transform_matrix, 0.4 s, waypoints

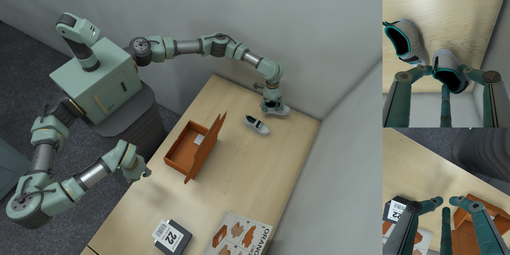R 382 -150 195, 0 0 -100, -13 99 0, 15, tips 0 -16 147, 13 8 147, -13 8 147. L 597 551 101, 29 0 -96, -54 82 -17, 48, tips 0 36 147, 28 -18 146, -22 -14 144. Base. Camera 744 -183 1111, -34 32 -88, 74 67 -4
right matrix: -0.992 -0.127 0.001 0.382 -0.127 0.992 0.001 -0.150 -0.001 0.001 -1.000 0.195; gripper: 0.015; thumb: 0.000 -0.016 0.147; index: 0.013 0.008 0.147; middle: -0.013 0.008 0.147
left matrix: -0.787 -0.544 0.289 0.597 -0.570 0.822 -0.004 0.551 -0.236 -0.168 -0.957 0.101; gripper: 0.048; thumb: 0.000 0.036 0.147; index: 0.028 -0.018 0.146; middle: -0.022 -0.014 0.144
base: 0.000 0.000 0.000

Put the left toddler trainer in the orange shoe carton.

right matrix: -0.993 -0.120 0.000 0.380 -0.120 0.993 0.008 -0.152 -0.001 0.008 -1.000 0.195; middle: -0.014 0.008 0.147
left matrix: -0.602 -0.784 0.153 0.557 -0.793 0.609 0.001 0.462 -0.094 -0.121 -0.988 0.211; gripper: 0.032; thumb: 0.000 0.020 0.142; index: 0.019 0.000 0.140; middle: -0.025 -0.010 0.144
